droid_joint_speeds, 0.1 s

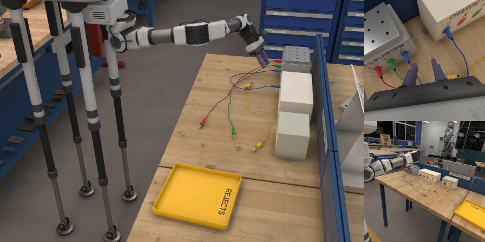R joints 20 103 -100 91 -113 80 94, 864 194 102, 55 -18 -82, -31 -95 0, 36. Torso joints 646. Base. Camera 845 -1646 971, -17 82 -55, 98 20 -1

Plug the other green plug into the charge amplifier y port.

[0.50, 0.07, 0.04, 0.36, 0.08, 0.23, 0.47, 0.68, 0.000, 0.000, 0.000, 0.00]
